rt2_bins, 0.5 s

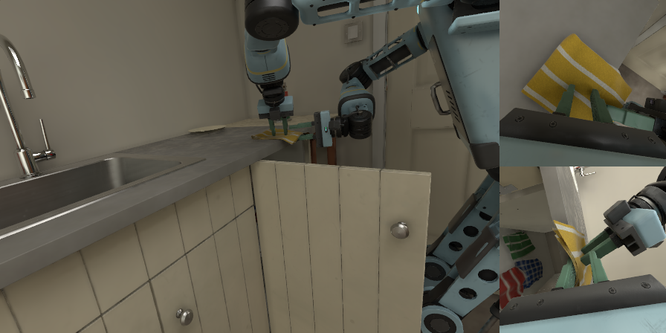R 483 -3 924, 97 24 -5, 4 2 100, 25. L 536 -5 929, 15 -45 -88, -95 -32 0, 30. Base. Camera 140 817 1064, 53 -81 -26, -85 -52 -12

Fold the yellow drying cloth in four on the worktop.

0 128 128 121 128 128 128 239 128 128 128 128 128 128 184 128 128 128
